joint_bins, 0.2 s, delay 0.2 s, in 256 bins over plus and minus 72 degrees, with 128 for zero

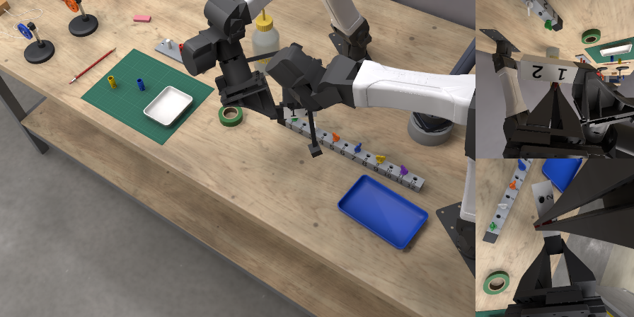R joints 20 25 72 75 54 32, 366 -60 169, -11 58 -80, 21 81 55, 24. L joints 44 10 91 37 51 -43, 322 -67 193, -6 -82 -57, 98 -15 11, 2. Camera 573 644 1070, -9 -56 -82, -95 29 -10

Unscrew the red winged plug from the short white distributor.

127 126 132 125 126 133 49 130 122 138 116 136 135 0
